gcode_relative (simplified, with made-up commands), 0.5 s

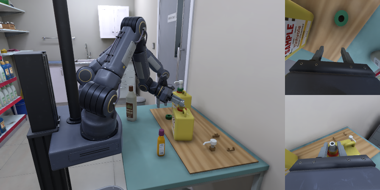R 513 -102 190, 72 -55 -42, -61 -79 0, 31. L 545 168 69, 0 0 -100, -98 -21 0, 58. Base. Camera -13 -802 522, 37 87 -32, 92 -39 0

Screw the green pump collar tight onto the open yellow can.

T1 G91 G1 X0.7 Y-3.3 Z37.5 A0.2 B0.8 C0.0 S44.1
T2 G91 G1 X0.6 Y-38.6 Z20.8
